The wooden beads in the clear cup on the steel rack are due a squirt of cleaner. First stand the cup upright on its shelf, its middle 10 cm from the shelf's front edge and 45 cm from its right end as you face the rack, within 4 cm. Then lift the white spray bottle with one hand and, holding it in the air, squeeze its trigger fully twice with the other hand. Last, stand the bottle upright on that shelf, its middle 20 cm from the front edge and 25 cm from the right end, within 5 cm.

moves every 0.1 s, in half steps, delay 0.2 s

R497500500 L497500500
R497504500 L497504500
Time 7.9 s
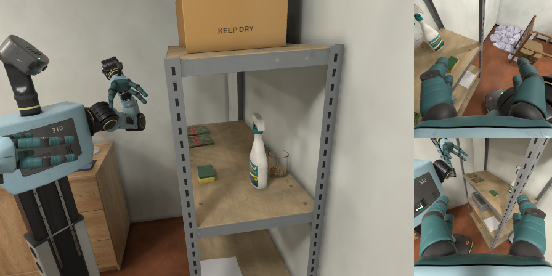C522 R411551376538526589592496462112t519434631i519566631m481566631r481434631e337588345 L418555501544553428416496446112t519566631i519434631m481434631r481566631e400597565

R496516501e500516500 L498516501e500516500
R497532503e500534500 L497532503e500534500
R497550503e500550500 L497550503e499552498
R498560501e498558501 L497562500e495564497
R497562500e497560500 L497564500e495566497
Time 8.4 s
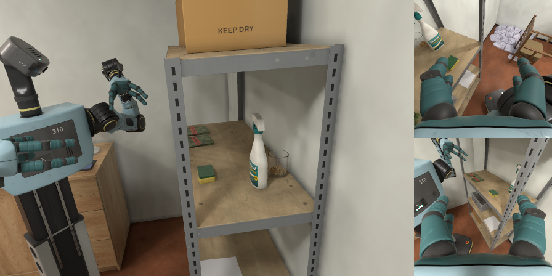C522 R411554376538526589592497462112t519434631i519566631m481566631r481434631e337593345 L418558501544553428416496446112t519566631i519434631m481434631r481566631e400602564

R496560501e497560500 L496560501e497562497
R496554501e500556500 L497554503e500556500
R496554501e500554500 L497554503e500554500
R498552501e502554499 L498552501e501552502
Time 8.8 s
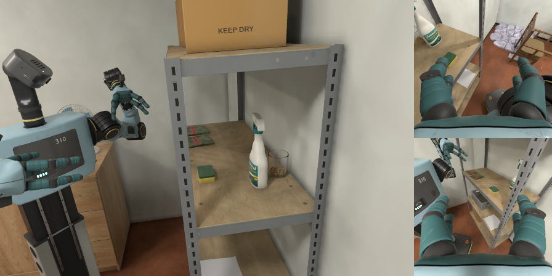C522 R411564376538526589592497462112t519434631i519566631m481566631r481434631e336603345 L418569500544553428416496446112t519566631i519434631m481434631r481566631e399613564

R498550501e503552500 L497550500e503550503
R498542501e504546499 L497542500e508538506
Re504532499 Le507524505
hold
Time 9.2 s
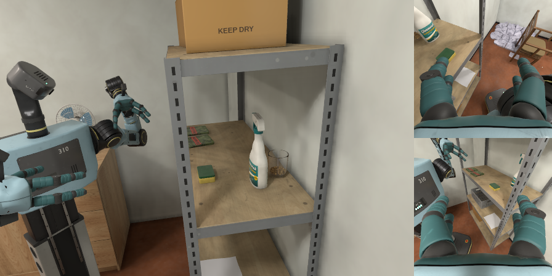C522 R411573376538526589592497462112t519434631i519566631m481566631r481434631e337611345 L418578500544553428416496446112t519566631i519434631m481434631r481566631e399621564

hold
hold
L519498508500496503500
L546494512501490507500
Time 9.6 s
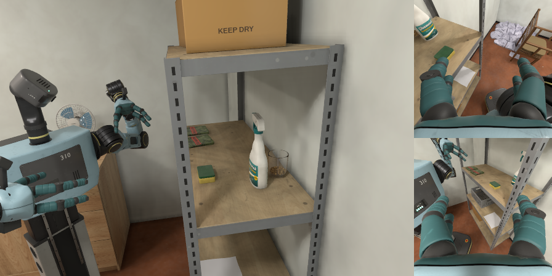C522 R411575376538526589592497462112t519434631i519566631m481566631r481434631e337613345 L418580500544553428416496446112t519566631i519434631m481434631r481566631e400622565

L578490519499484511500
L600488522499478514500
L617490520499474511500
L629496519500470510500
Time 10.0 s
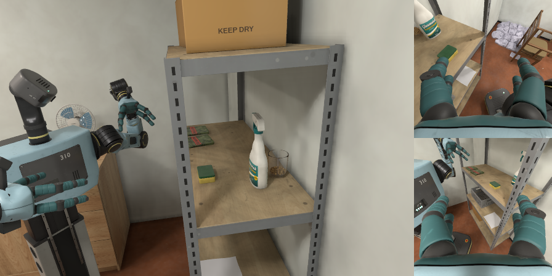C522 R411575376538526589592497462112t519434631i519566631m481566631r481434631e337613345 L426579502545555430419492442112t519566631i519434631m481434631r481566631e400620566

R496500501 L634504509501468502500
L635512501502468496500e508476506
L633520489501468489500e508484504
L633526479500466484500e508486504
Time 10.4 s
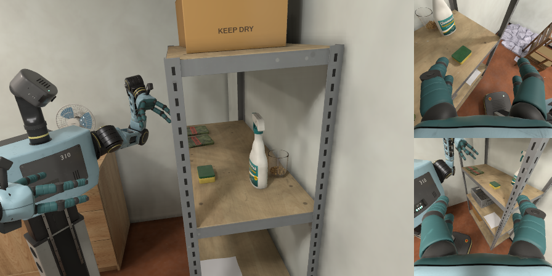C522 R411575377538526589592497462112t519434631i519566631m481566631r481434631e337613345 L448578505552558437429487430112t519566631i519434631m481434631r481566631e401614567

L631532471499466480500e508484504
L627536463499464480500e514476504
L624538459499464480500e527468501
L621540453499464483500e543456496
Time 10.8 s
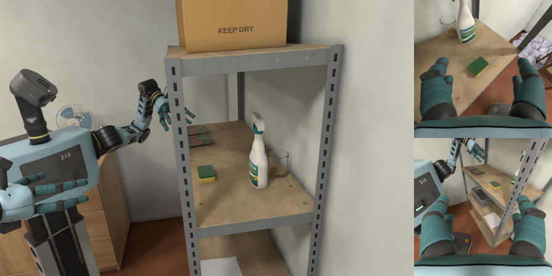C522 R411575376538526589592497462112t519434631i519566631m481566631r481434631e337613345 L468582503564555446441491420112t519566631i519434631m481434631r481566631e402612568

L620540448500464487500e568448486
L618542442500462490500e586448476
L615546435502460493500
L610550429502458493500
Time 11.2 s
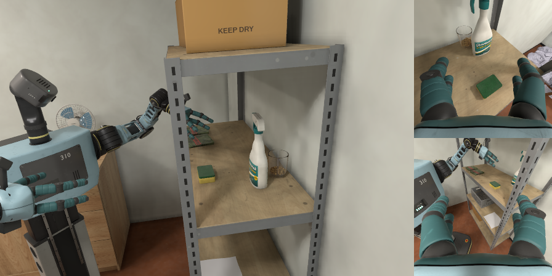C522 R411575377538526589592497462112t519434631i519566631m481566631r481434631e337613345 L492589495578549463460495409112t519566631i519434631m481434631r481566631e413603566

L596558422502458490500
L580566417503458487500
L557570418502462483500
L538566423502468480500
